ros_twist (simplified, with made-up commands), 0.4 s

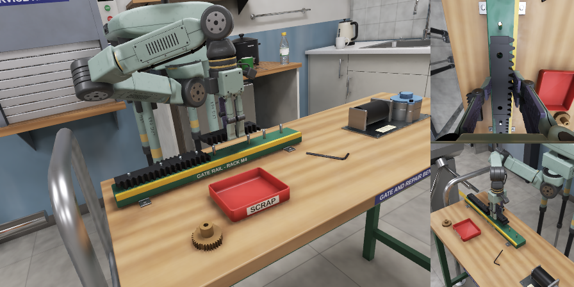R 601 -36 952, 0 0 -100, 100 0 0, 38. Camera 1163 -331 1174, -85 37 -37, 45 88 -13

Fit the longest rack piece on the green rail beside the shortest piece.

twist: {linear: {x: -0.001, y: -0.001, z: -0.010}, angular: {x: 0.00, y: 0.00, z: 0.00}}
gripper: {position: 0.025}
